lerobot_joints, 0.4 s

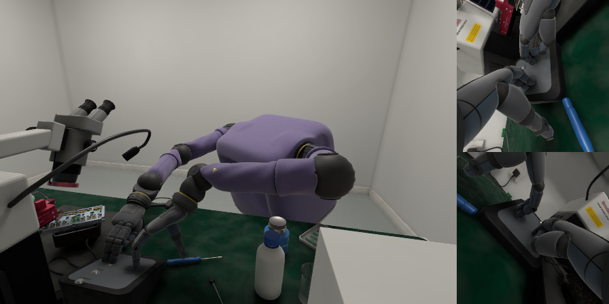R joints 100 -4 -83 52 57 -26 14, 755 147 791, 40 29 -87, 52 71 48, 9, tips 25 69 75, 26 93 106, 7 93 106. L joints 128 41 -111 104 52 -71 55, 688 246 816, 16 38 -91, -98 18 -10, 83, tips 17 11 104, 26 -92 107, 7 -92 107. Torso joints 109. Camera 790 668 1189, -53 -80 -28, -84 55 2
{"right_j1.pos": 100.1, "right_j2.pos": -4.0, "right_j3.pos": -82.8, "right_j4.pos": 51.9, "right_j5.pos": 57.3, "right_j6.pos": -25.7, "right_j7.pos": 13.8, "right_grip.pos": 11, "right_thumb_x.pos": 24.8, "right_thumb_y.pos": 68.7, "right_thumb_z.pos": 74.6, "right_index_x.pos": 26.3, "right_index_y.pos": 93.3, "right_index_z.pos": 106.0, "right_middle_x.pos": 7.2, "right_middle_y.pos": 93.2, "right_middle_z.pos": 106.0, "left_j1.pos": 128.2, "left_j2.pos": 41.3, "left_j3.pos": -110.8, "left_j4.pos": 104.0, "left_j5.pos": 52.2, "left_j6.pos": -70.8, "left_j7.pos": 55.1, "left_grip.pos": 100, "left_thumb_x.pos": 16.8, "left_thumb_y.pos": 10.8, "left_thumb_z.pos": 104.2, "left_index_x.pos": 26.3, "left_index_y.pos": -91.7, "left_index_z.pos": 106.5, "left_middle_x.pos": 7.2, "left_middle_y.pos": -91.7, "left_middle_z.pos": 106.5, "t1.pos": 108.9}

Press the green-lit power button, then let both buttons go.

{"right_j1.pos": 100.3, "right_j2.pos": -4.9, "right_j3.pos": -83.3, "right_j4.pos": 50.3, "right_j5.pos": 58.9, "right_j6.pos": -26.7, "right_j7.pos": 12.3, "right_grip.pos": 8, "right_thumb_x.pos": 25.3, "right_thumb_y.pos": 69.4, "right_thumb_z.pos": 74.3, "right_index_x.pos": 26.3, "right_index_y.pos": 91.7, "right_index_z.pos": 106.6, "right_middle_x.pos": 7.2, "right_middle_y.pos": 91.7, "right_middle_z.pos": 106.6, "left_j1.pos": 128.1, "left_j2.pos": 41.1, "left_j3.pos": -112.5, "left_j4.pos": 103.3, "left_j5.pos": 51.9, "left_j6.pos": -69.5, "left_j7.pos": 55.8, "left_grip.pos": 100, "left_thumb_x.pos": 16.7, "left_thumb_y.pos": 10.8, "left_thumb_z.pos": 104.2, "left_index_x.pos": 26.3, "left_index_y.pos": -91.7, "left_index_z.pos": 106.6, "left_middle_x.pos": 7.2, "left_middle_y.pos": -91.7, "left_middle_z.pos": 106.6, "t1.pos": 107.8}
